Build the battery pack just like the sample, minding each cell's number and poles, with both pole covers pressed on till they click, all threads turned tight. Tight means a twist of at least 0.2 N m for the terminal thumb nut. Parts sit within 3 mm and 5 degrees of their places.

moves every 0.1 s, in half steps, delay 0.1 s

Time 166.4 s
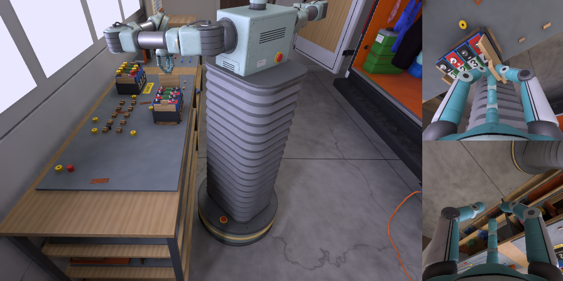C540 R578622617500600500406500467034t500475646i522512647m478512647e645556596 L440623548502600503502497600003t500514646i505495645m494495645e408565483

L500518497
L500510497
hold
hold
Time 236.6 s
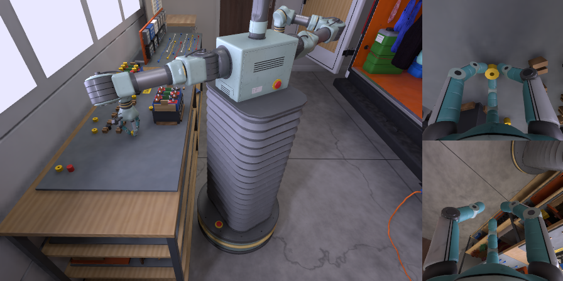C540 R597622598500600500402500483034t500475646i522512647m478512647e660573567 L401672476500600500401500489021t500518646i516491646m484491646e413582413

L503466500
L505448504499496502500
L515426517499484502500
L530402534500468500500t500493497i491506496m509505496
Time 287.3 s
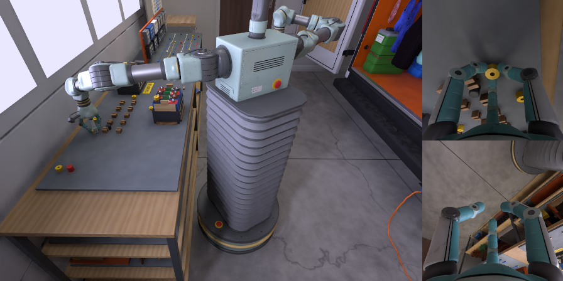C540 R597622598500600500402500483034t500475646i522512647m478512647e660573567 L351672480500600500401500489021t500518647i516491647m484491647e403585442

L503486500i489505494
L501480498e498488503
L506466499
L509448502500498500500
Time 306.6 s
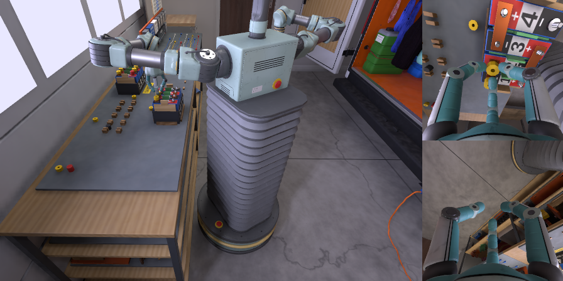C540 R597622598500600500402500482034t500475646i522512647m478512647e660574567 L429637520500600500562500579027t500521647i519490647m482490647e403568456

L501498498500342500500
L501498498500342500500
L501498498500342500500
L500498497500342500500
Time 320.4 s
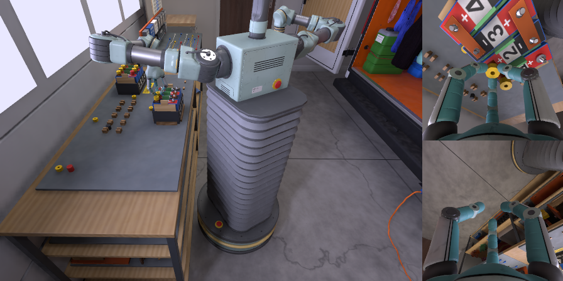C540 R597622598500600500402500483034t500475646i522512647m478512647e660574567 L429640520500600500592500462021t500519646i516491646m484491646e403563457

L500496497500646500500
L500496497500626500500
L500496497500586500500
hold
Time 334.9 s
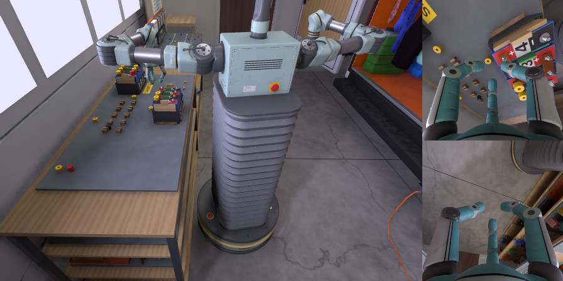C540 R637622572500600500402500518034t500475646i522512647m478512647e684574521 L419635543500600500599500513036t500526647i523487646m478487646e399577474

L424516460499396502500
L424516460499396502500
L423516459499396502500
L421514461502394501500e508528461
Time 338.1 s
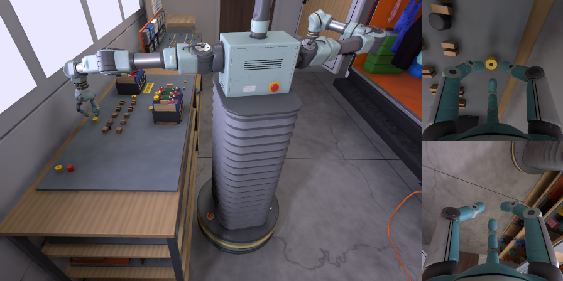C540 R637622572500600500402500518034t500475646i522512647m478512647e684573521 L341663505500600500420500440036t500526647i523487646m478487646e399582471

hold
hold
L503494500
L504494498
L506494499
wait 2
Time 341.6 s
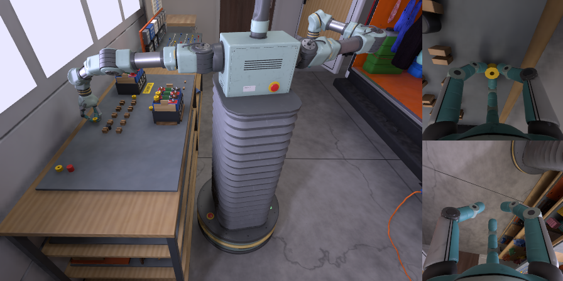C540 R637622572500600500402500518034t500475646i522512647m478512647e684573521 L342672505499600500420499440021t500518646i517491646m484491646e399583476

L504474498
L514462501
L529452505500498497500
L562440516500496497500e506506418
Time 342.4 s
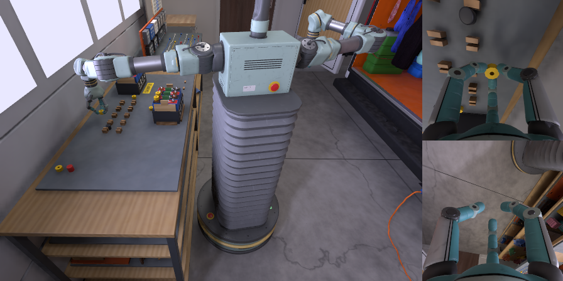C540 R637622572500600500402500518034t500475646i522512647m478512647e684573521 L357659510500600500422500437021t500517646i517490646m484491646e401585456

L650430542500488500500
L653434542500488500500
L655436543501488498500
L655438543501488498500e497496510
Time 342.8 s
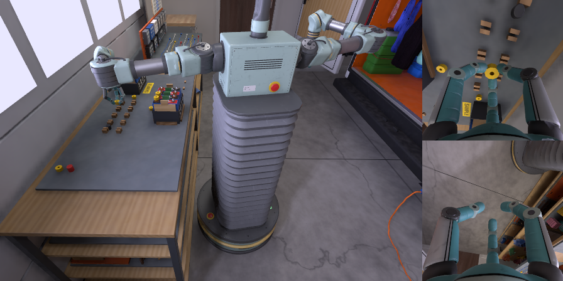C540 R637622572500600500402500518034t500475646i522512647m478512647e684573521 L380648517499600500427499432021t500517646i517490646m484491646e403584450

L655438543500488497500e493500525
L655438543500488497500
L652438544500488497500
L649446541498488499500
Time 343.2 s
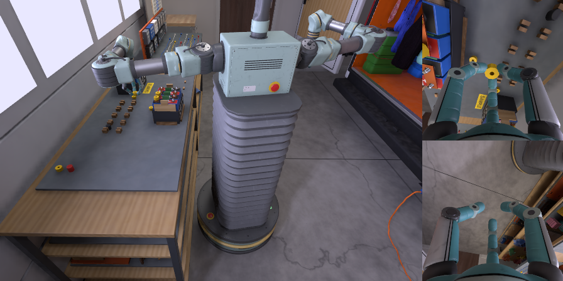C540 R637622572500600500402500518034t500475646i522512647m478512647e684573521 L404638524499600500432500427021t500517646i517490646m484491646e401584455

L640454539498488499500
L616474531500490497500
L587492523500492497500
L553506511
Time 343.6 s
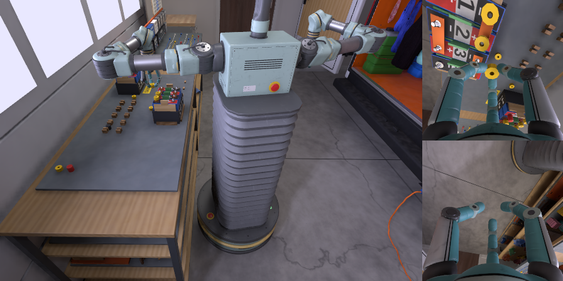C540 R637622572500600500402500518034t500475646i522512647m478512647e684573521 L425632530499600500437499423021t500517646i517490646m484491646e399580466

L525512504
L508510499
L501506498
hold
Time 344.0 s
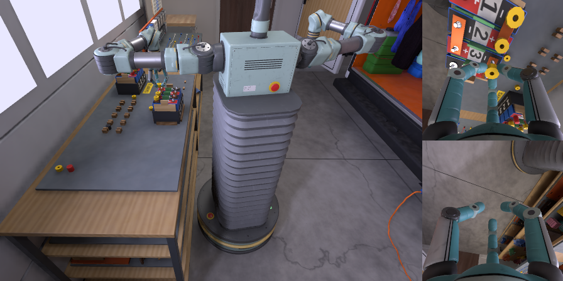C540 R637622572500600500402500518034t500475646i522512647m478512647e684573521 L429634531500600499438500422021t500517646i517490646m484491646e399579468

hold
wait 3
L498500499
hold
hold
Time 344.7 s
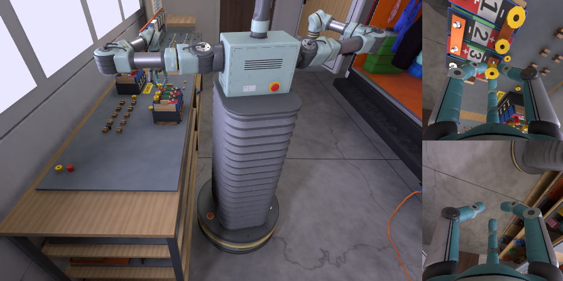C540 R637622572500600500402500518034t500475646i522512647m478512647e684573521 L429634531500600499438500422021t500517646i517490646m484491646e399579468

hold
L500498497
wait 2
L498504499502500501500
L500510500
L500514500
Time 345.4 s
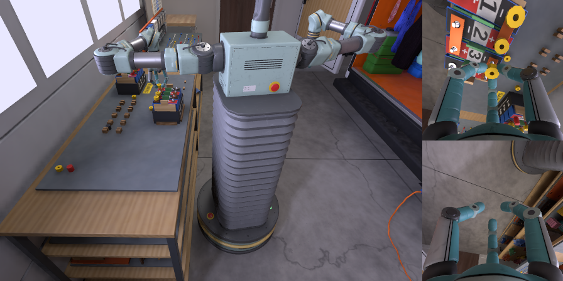C540 R637622572500600500402500518034t500475646i522512647m478512647e684573521 L429635532500600500438500422021t500517646i517490646m484491646e399579468

L501514498
L500514497
L500514497
L500512497
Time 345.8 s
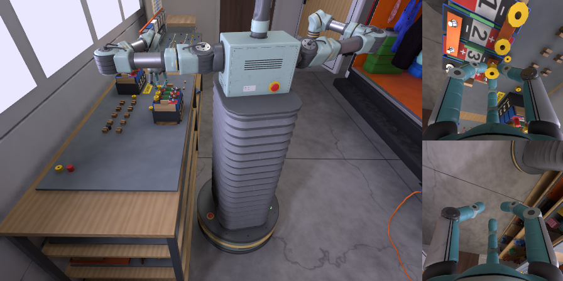C540 R637622572500600500402500518034t500475646i522512647m478512647e684573521 L429638532500600500438500422021t500517646i517490646m484491646e399579468

L501508498
L501504498
hold
hold
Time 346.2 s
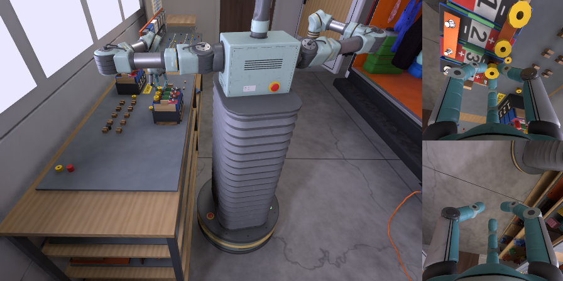C540 R637622572500600500402500518034t500475646i522512647m478512647e684573521 L429639532500600500438500422021t500517646i517490646m484491646e399580468

L500498497500534500500
L501498498500570500500
L501498498500610500500
L501500498500636500500
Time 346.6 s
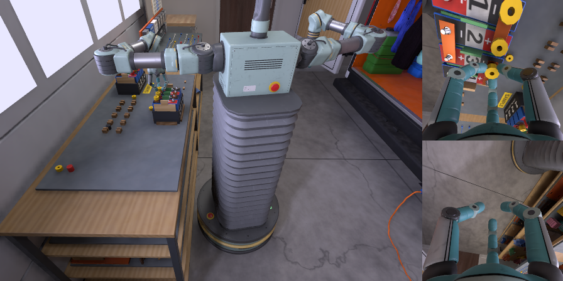C540 R637622572500600500402500518034t500475646i522512647m478512647e684573521 L429639532500600500418500443021t500517646i517490646m484491646e399580468

L501498498500650500500
L501498498500656500500
L501498498500658500500
L501500498500660500500
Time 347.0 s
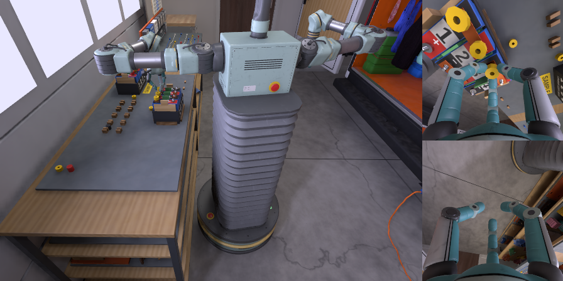C540 R637622572500600500402500518034t500475646i522512647m478512647e684573521 L429639532500600500402500521021t500517646i516490646m484491646e399579468

L501500498500660500500
L502498497500660500500
L501498496500660500500
L501498496500660500500
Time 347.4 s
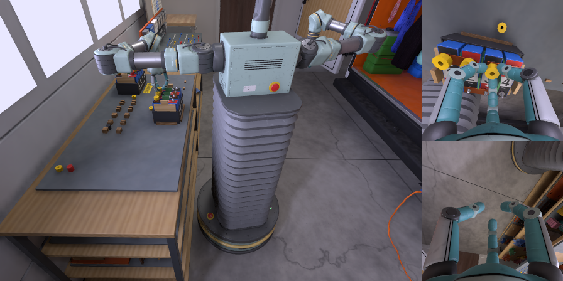C540 R637622572500600500402500518034t500475646i522512647m478512647e684573521 L429639532500600500452500588021t500518646i516490646m484491646e399579468

L501500496500660500500m511504495
L501500496500660500500
L501500496500660500500
L500498497500660500500
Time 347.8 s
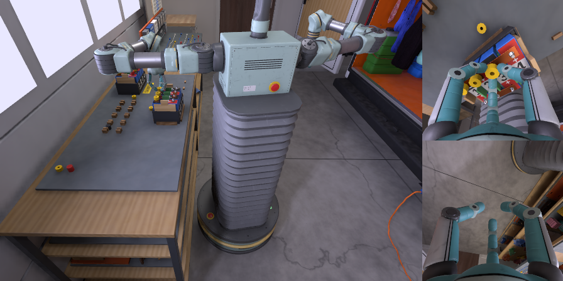C540 R637622572500600500402500518034t500475646i522512647m478512647e684573521 L430639532500600500546500589021t500518646i516490646m484491646e399579468

L498498496500660500500
L498498496500660500500
L498498496500660500500
L498500496500660500500
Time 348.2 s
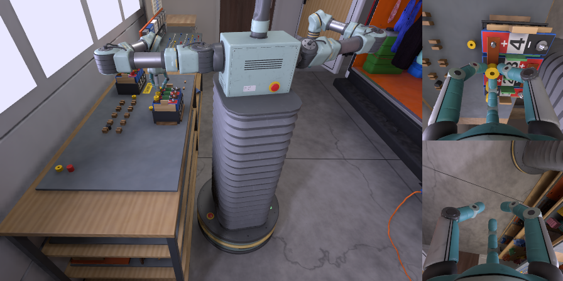C540 R637622572500600500402500518034t500475646i522512647m478512647e684573521 L429639531500600500595500533021t500518646i517490646m484491646e399579468

L497500498500660500500
L497500498500660500500
L498498499500660500500i490507495
L498498499499658502500
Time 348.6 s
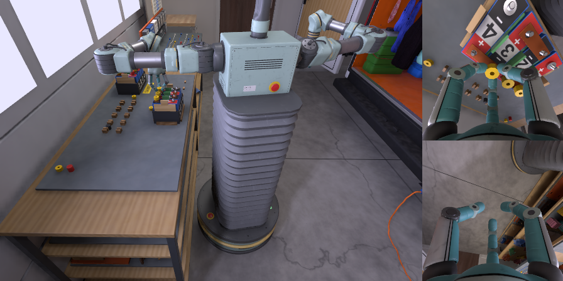C540 R637622572500600500402500518034t500475646i522512647m478512647e684573521 L429639531500600500586500449021t500518646i517490646m484491646e399579468

L498498499499646502500
L498500499499626502500
L498500499500586500500
Lt500495498i493505496m507503497
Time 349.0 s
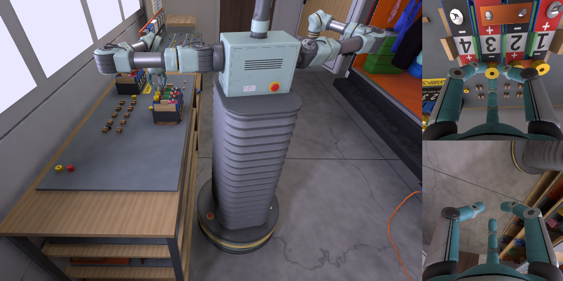C540 R637622572500600500402500518034t500475646i522512647m478512647e684573521 L429639531499600500532500405021t500518646i517491646m484491646e399579468

Lt500494498i492505496m508504497
Li490506495m509504496
Lt500492497i489507495m510505495
hold
L500498497t500496499i494503498m505502498
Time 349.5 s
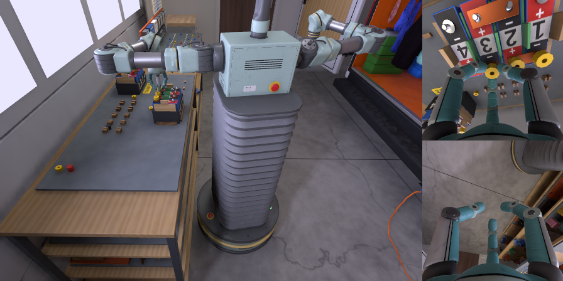C540 R637622572500600500402500518034t500475646i522512647m478512647e684573521 L429639531499600500524500403022t500518647i517491646m484491646e399579468

Lt500501500i500499500m500500501
Lt500502500i501499500m499499500
Li502499500m499499500
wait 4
L501492498500498500500
L501482498500494500500
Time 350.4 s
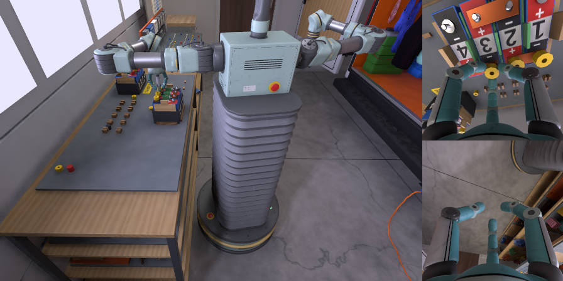C540 R637622572500600500402500518034t500475646i522512647m478512647e684573521 L429639531499600500524500403026t500520646i519489647m483490647e399579468

L503478500500474500500
L503482500501444498500i499501500
L501490498501406498500i498501500
L501496498500376500500t500501500i499501500m499500500
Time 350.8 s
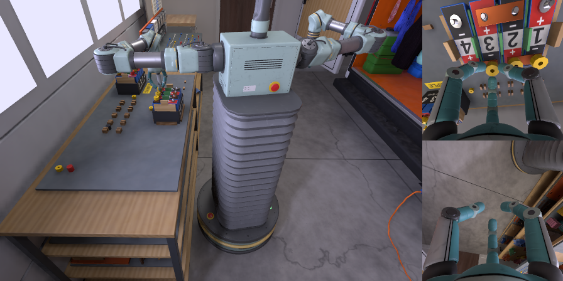C540 R637622572500600500402500518034t500475646i522512647m478512647e684573521 L429637531500600500547500412025t500520646i519490647m483490647e399579468

L498498499500354500500
L498498499500344500500i500499500
L498498499500340500500t500501500
L500498497500340500500
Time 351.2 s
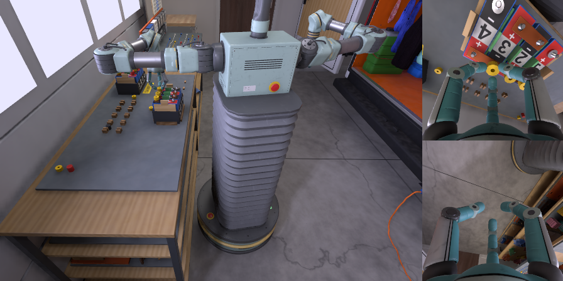C540 R637622572500600500402500518034t500475646i522512647m478512647e684573521 L429637532500600500599500483026t500521646i518489647m482489647e399579468

L501496498500338500500
L501496498502338501500
L501498498502338501500
L500498497502338501500
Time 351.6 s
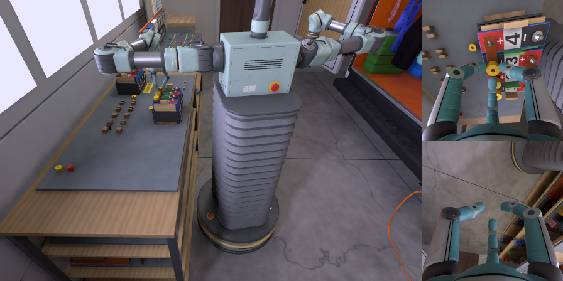C540 R637622572500600500402500518034t500475646i522512647m478512647e684573521 L429637532500600500583500556026t500521646i518489647m482489647e399579468

L500498497500338500500
L500498497500338500500
L501498498500340500500
L501498498502340501500
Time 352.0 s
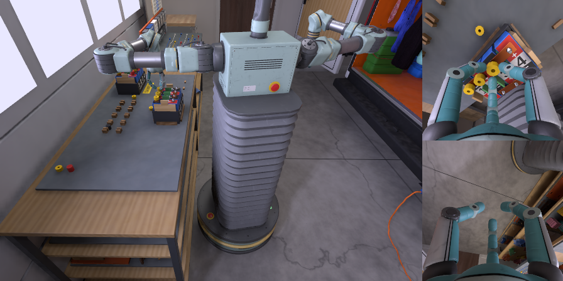C540 R637622572500600500402500518034t500475646i522512647m478512647e684573521 L429637531500600499510501600027t500521646i518489647m482489647e399578468

L501498498502340501500
L501498498502338501500
L500498497500338500500
L500498497500338500500
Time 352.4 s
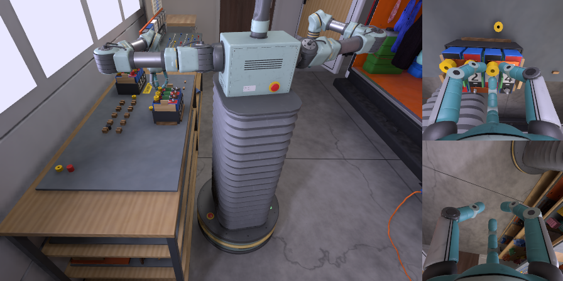C540 R637622572500600500402500518034t500475646i522512647m478512647e684573521 L429637532500600500430500571027t500521646i518489647m482489647e399578468

L500498497500338500500
L501498498500338500500
L501498498502338501500
L501498498502338501500
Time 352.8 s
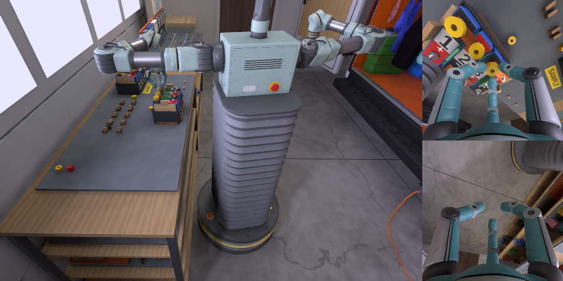C540 R637622572500600500402500518034t500475646i522512647m478512647e684573521 L429637531500600500400500492027t500521646i518489647m482489647e399578468

L501498498502338501500
L500498497501338498500
L500502497501346498500
L500508497501360498500
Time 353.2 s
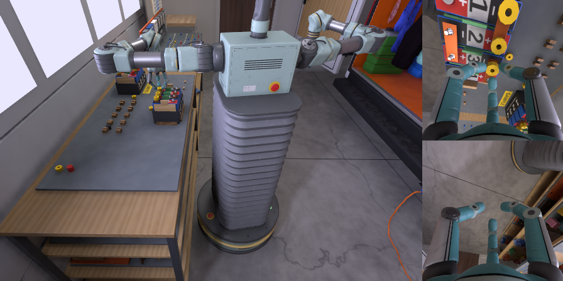C540 R637622572500600500402500518034t500475646i522512647m478512647e684573521 L429637531500600500442500418027t500521646i518489647m482489647e399578468

L501512498500392500500
L501510498500434500500
hold
hold
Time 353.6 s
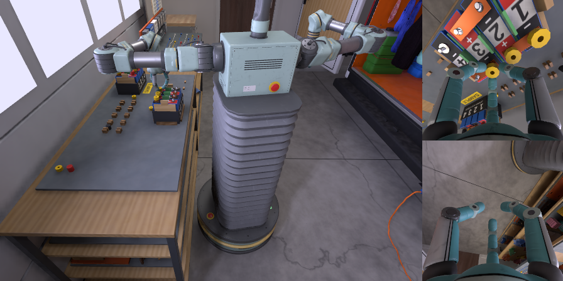C540 R637622572500600500402500518034t500475646i522512647m478512647e684573521 L429639532500600500486500401027t500521646i518489647m482489647e399578468

L500498497
hold
Lt500496500i497502500m504502500
Lt500495500i496503500
Lm504503500
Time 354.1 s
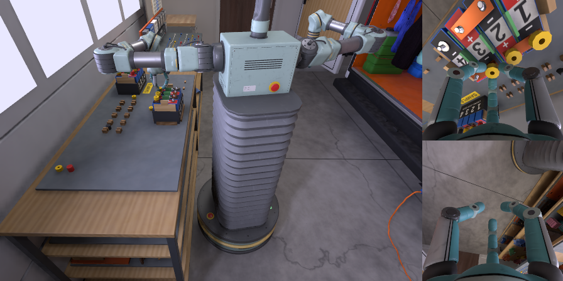C540 R637622572500600500402500518034t500475646i522512647m478512647e684573521 L429639531500600500486500401024t500519647i518489647m483490647e399578468

Lt500499499i497502499m502501499
Lt500496497i493504496m507504496
Lt500492496i489506494m511506494
L501498498500504500500t500491496i489507494m511507494
L500498497500534500500
L500496497500570500500
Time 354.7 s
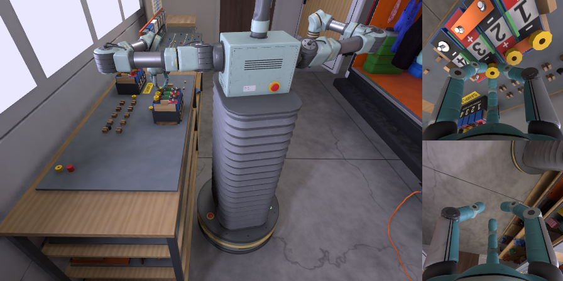C540 R637622572500600500402500518034t500475646i522512647m478512647e684573521 L429639531500600500485500401021t500519646i516491646m484491646e399578468

L500496497500610500500t500493498i491505496m509505496
L500496497500636500500t500495498i493504497m508504497
L500498497500652500500
L501498498500660500500m508504496
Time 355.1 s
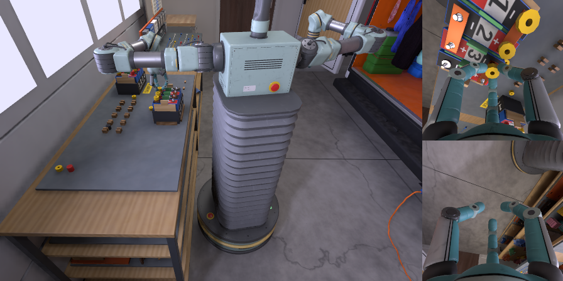C540 R637622572500600500402500518034t500475646i522512647m478512647e684573521 L429639531500600500434500425022t500519646i516490647m484491647e399578468

L501498498500662500500t500494497i492506495m510504495
L501498498500664500500t500493497i491507495m511505495
L500498497500664500500t500492496i490507494m512505494
L500498497500664500500i490507495
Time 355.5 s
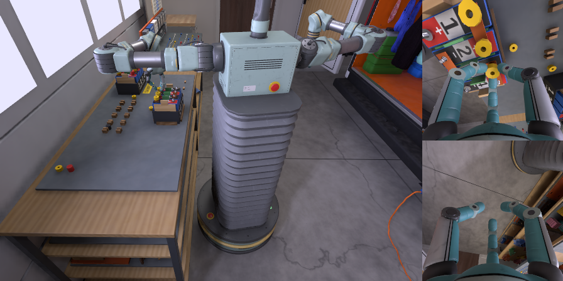C540 R637622572500600500402500518034t500475646i522512647m478512647e684573521 L429639532500600500400500502021t500519646i516490646m484491646e399578468

L500496497500664500500t500492497
L500496497500662500500
L500496497500662500500
L500498497500662500500
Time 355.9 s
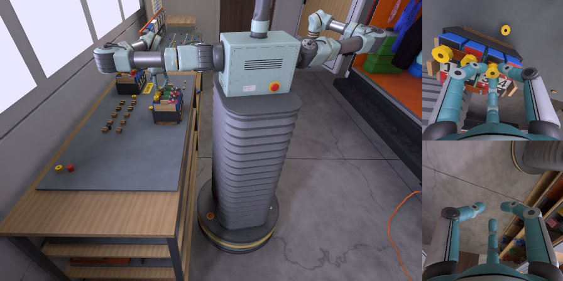C540 R637622572500600500402500518034t500475646i522512647m478512647e684573521 L429639532500600500439500579021t500518646i516490646m484491646e399578468

L500498497500664500500
L500498497500664500500
L500498497500664500500
L500498497500664500500
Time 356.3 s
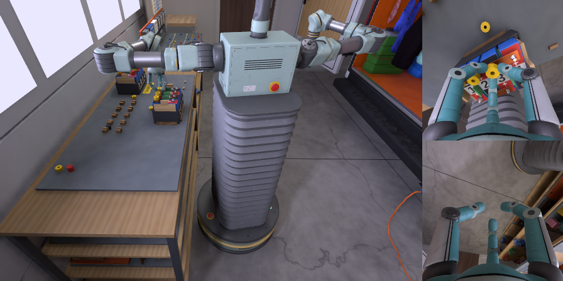C540 R637622572500600500402500518034t500475646i522512647m478512647e684573521 L429639532500600500522500598021t500519646i516491646m484491646e399578468

L500498497500664500500
L500496497500664500500
L500498497500664500500
L500498497500662500500
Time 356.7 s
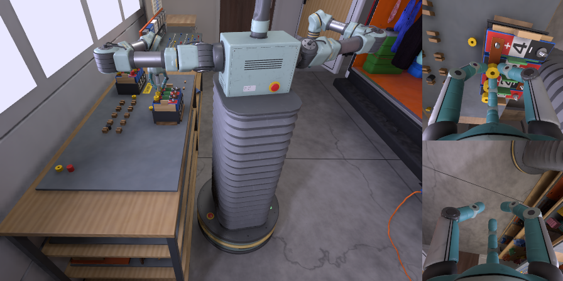C540 R637622572500600500402500518034t500475646i522512647m478512647e684573521 L429639532500600500590500544021t500519646i516491646m484491646e399578468

L500498497500662500500
L500496497500662500500
L500498497500664500500
L500498497500662500500
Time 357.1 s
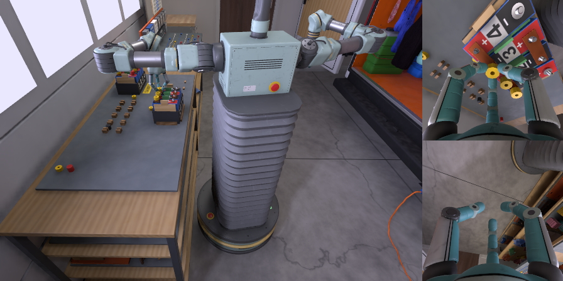C540 R637622572500600500402500518034t500475646i522512647m478512647e684573521 L429639531500600500591500459021t500519646i516491646m484491646e399578468

L500498497500650500500
L500498497500628500500
L498496499500588500500
hold
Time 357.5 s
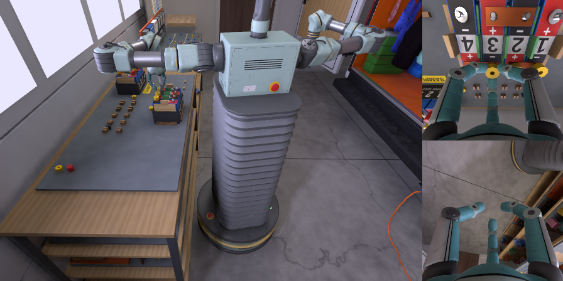C540 R637622572500600500402500518034t500475646i522512647m478512647e684573521 L429639531500600500531500405021t500518646i516491646m484491646e399578468

L498496499500520500500
hold
Li489505495m510506495
hold
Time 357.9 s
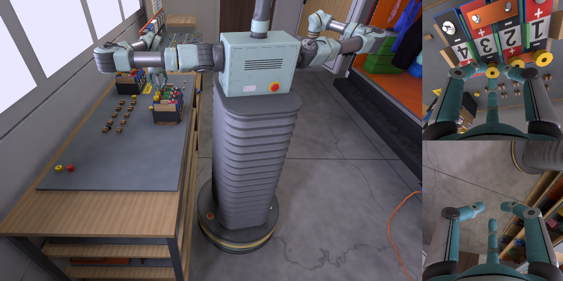C540 R637622572500600500402500518034t500475646i522512647m478512647e684573521 L429639531500600500522500402021t500518646i516491646m484491646e399578468

L500498497
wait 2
Lt500496498i495503497m505503497
Lt500501500i500501500m501500500
Lt500502500i501499500m499499500
Lt500502500i501499500m498499500
L501496498
hold
L501492498500498500500
L501486498500494500500
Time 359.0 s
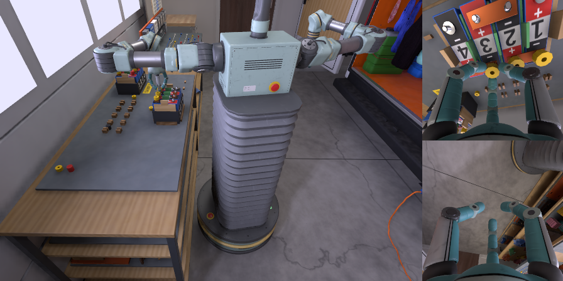C540 R637622572500600500402500518034t500475646i522512647m478512647e684573521 L429639531500600500522500402026t500521646i519489647m482490646e399578468

L500484497500474500500
L500488497500442500500
L500492497500406500500
L501496498500374500500
